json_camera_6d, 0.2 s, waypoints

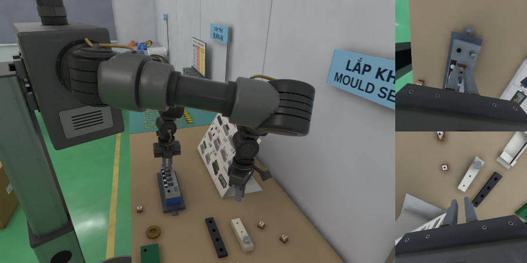R 147 223 834, 0 89 46, -52 39 -76, 17. L -133 158 1062, -3 87 48, 97 -10 24, 13. Base. Camera 728, 0 -89 -46
{"right": {"position": [0.147, 0.223, 0.834], "rotation": [0.853, 0.240, -0.464, -0.522, 0.395, -0.756], "gripper": 0.017}, "left": {"position": [-0.133, 0.158, 1.062], "rotation": [-0.257, -0.477, 0.841, 0.966, -0.096, 0.241], "gripper": 0.013}, "base": [0.000, 0.000, 0.000]}

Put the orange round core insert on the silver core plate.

{"right": {"position": [0.148, 0.224, 0.834], "rotation": [0.853, 0.240, -0.464, -0.522, 0.394, -0.756], "gripper": 0.017}, "left": {"position": [-0.133, 0.161, 1.064], "rotation": [-0.257, -0.458, 0.851, 0.966, -0.111, 0.232], "gripper": 0.007}, "base": [0.000, 0.000, 0.000]}
